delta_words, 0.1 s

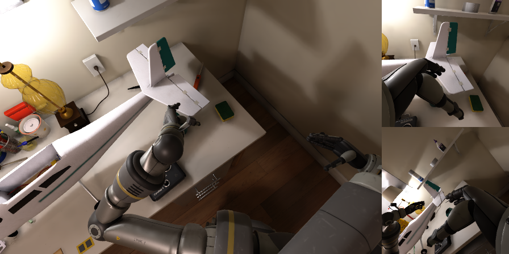R 320 586 171, -99 0 -12, -11 13 98, 81, tips 13 -10 103, 18 89 104, 3 90 105, -11 90 102, -24 88 86. L -56 606 311, 53 72 45, 68 -5 -73, 81, tips 13 10 103, 18 -89 104, 3 -89 105, -11 -90 102, -24 -88 86. Camera 974, -7 91 40, 100 7 0

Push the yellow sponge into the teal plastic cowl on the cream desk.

R right 0 tipaway 0 L left 18 down 17 near 6 tipnear 2 ccw 1
